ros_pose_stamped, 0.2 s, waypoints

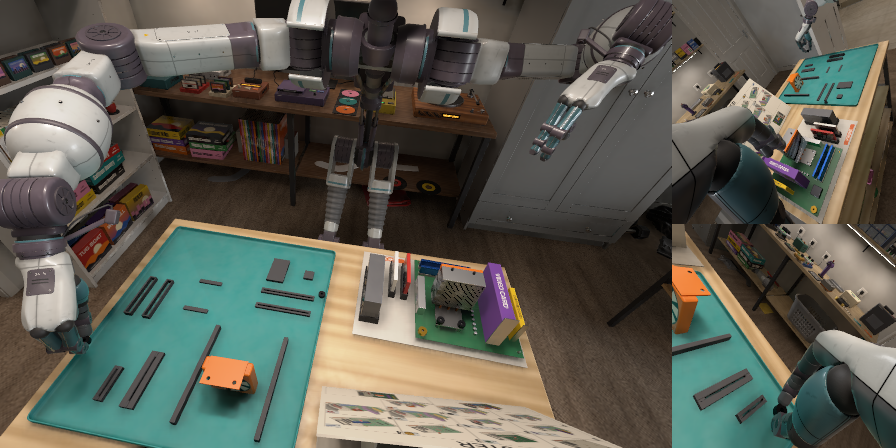R 838 -449 126, 5 -7 -100, 90 43 2, 2, tips 21 42 153, 24 74 155, 8 55 82. L 330 429 385, 0 0 -100, -77 64 0, 119, tips 21 12 152, 34 -127 155, 9 -129 155. Base. Camera 1056 16 694, -74 -7 -67, -15 99 7
right_pose: {position: {x: 0.8378, y: -0.4493, z: 0.1259}, orientation: {x: 0.533, y: 0.845, z: -0.016, w: 0.041}}
right_gripper: {position: 0.0021}
right_thumb: {thumb_x: 0.0214, thumb_y: 0.0423, thumb_z: 0.1531}
right_index: {index_x: 0.0238, index_y: 0.0745, index_z: 0.1546}
right_middle: {middle_x: 0.0085, middle_y: 0.0550, middle_z: 0.0819}
left_pose: {position: {x: 0.3305, y: 0.4289, z: 0.3852}, orientation: {x: -0.423, y: 0.906, z: -0.002, w: 0.000}}
left_gripper: {position: 0.1190}
left_thumb: {thumb_x: 0.0210, thumb_y: 0.0121, thumb_z: 0.1524}
left_index: {index_x: 0.0338, index_y: -0.1267, index_z: 0.1547}
left_middle: {middle_x: 0.0086, middle_y: -0.1285, middle_z: 0.1546}
base: {forward: 0.0000, left: 0.0000, turn_left: 0.000}

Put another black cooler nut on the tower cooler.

right_pose: {position: {x: 0.8285, y: -0.4282, z: 0.1749}, orientation: {x: 0.515, y: 0.856, z: -0.015, w: 0.042}}
right_gripper: {position: 0.0005}
right_thumb: {thumb_x: 0.0228, thumb_y: 0.0477, thumb_z: 0.1519}
right_index: {index_x: 0.0245, index_y: 0.0691, index_z: 0.1530}
right_middle: {middle_x: 0.0085, middle_y: 0.0550, middle_z: 0.0817}
left_pose: {position: {x: 0.3307, y: 0.4290, z: 0.3850}, orientation: {x: -0.422, y: 0.906, z: -0.003, w: 0.000}}
left_thumb: {thumb_x: 0.0220, thumb_y: 0.0125, thumb_z: 0.1528}
left_index: {index_x: 0.0339, index_y: -0.1283, index_z: 0.1548}
left_middle: {middle_x: 0.0086, middle_y: -0.1291, middle_z: 0.1546}
base: {forward: 0.0000, left: 0.0001, turn_left: 0.000}
